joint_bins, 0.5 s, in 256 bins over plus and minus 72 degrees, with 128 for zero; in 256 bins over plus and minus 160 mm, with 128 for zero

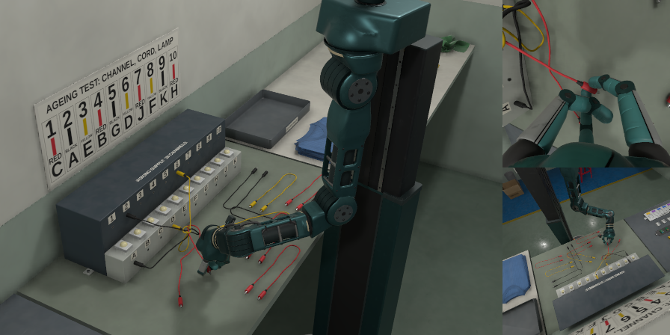R joints 28 -6 92 -63 -73 -93, 275 -269 820, -7 -38 -92, 19 91 -38, 20, tips 0 29 104, 11 7 150, -12 7 151. Torso joints 771. Base. Camera 1235 698 2009, -64 -55 -53, -66 75 3

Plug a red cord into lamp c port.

118 124 132 129 119 132 9 128 128 128 128 128 128 128 128 128 128 128 128 128
